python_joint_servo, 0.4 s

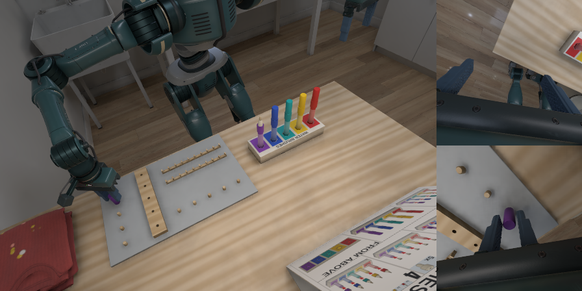R joints 112 102 -123 94 -95 79 -141, 300 -585 43, 0 0 -100, -70 -71 0, 26. L joints 103 54 -87 98 -81 102 -135, 463 278 244, 0 0 -100, 0 -100 0, 110. Torso joints 364. Base. Camera 829 -492 640, -57 32 -75, 62 77 -14
right.servo_j([1.948, 1.779, -2.144, 1.647, -1.664, 1.377, -2.462])
right.gripper.move(0.026)
left.servo_j([1.795, 0.951, -1.514, 1.709, -1.406, 1.789, -2.362])
left.gripper.move(0.110)
torso.move(0.364)
base.move(0.000, 0.000, 0.000)

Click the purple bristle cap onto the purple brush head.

right.servo_j([1.937, 1.772, -2.160, 1.638, -1.659, 1.349, -2.463])
right.gripper.move(0.010)
